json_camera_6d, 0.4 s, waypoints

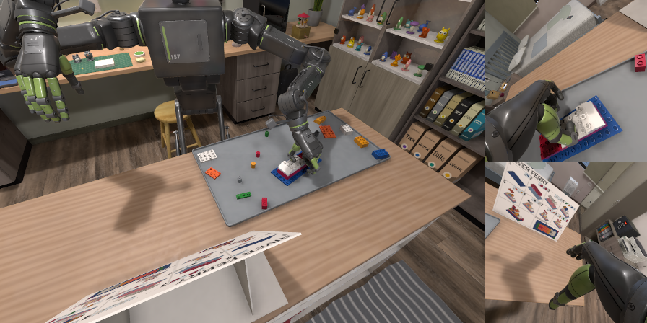R -401 -139 518, -1 70 71, 17 70 -69, 96, tips 15 -12 123, 21 106 124, 4 106 125, -13 107 122, -28 104 102. L 199 21 754, -2 71 71, -62 -56 55, 32, tips 17 -14 108, 16 -78 107, 6 -43 74, -10 -40 66, -21 -39 60. Base. Camera 1390, 1 -70 -71
{"right": {"position": [-0.401, -0.139, 0.518], "rotation": [0.985, -0.111, 0.129, 0.169, 0.702, -0.691], "gripper": 0.096, "thumb": [0.015, -0.012, 0.123], "index": [0.021, 0.106, 0.124], "middle": [0.004, 0.106, 0.125], "ring": [-0.013, 0.107, 0.122], "little": [-0.028, 0.104, 0.102]}, "left": {"position": [0.199, 0.021, 0.754], "rotation": [-0.784, 0.430, -0.449, -0.621, -0.562, 0.546], "gripper": 0.032, "thumb": [0.017, -0.014, 0.108], "index": [0.016, -0.078, 0.107], "middle": [0.006, -0.043, 0.074], "ring": [-0.010, -0.040, 0.066], "little": [-0.021, -0.039, 0.060]}, "base": [0.000, 0.000, 0.000]}

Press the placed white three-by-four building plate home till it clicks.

{"right": {"position": [-0.401, -0.140, 0.518], "rotation": [0.985, -0.110, 0.130, 0.170, 0.702, -0.692], "gripper": 0.096, "thumb": [0.015, -0.012, 0.123], "index": [0.021, 0.106, 0.124], "middle": [0.004, 0.106, 0.125], "ring": [-0.013, 0.107, 0.122], "little": [-0.028, 0.104, 0.102]}, "left": {"position": [0.197, 0.033, 0.771], "rotation": [-0.783, 0.431, -0.449, -0.622, -0.559, 0.548], "gripper": 0.032, "thumb": [0.017, -0.015, 0.107], "index": [0.016, -0.079, 0.108], "middle": [0.006, -0.044, 0.073], "ring": [-0.010, -0.040, 0.066], "little": [-0.021, -0.040, 0.058]}, "base": [0.000, 0.000, 0.001]}
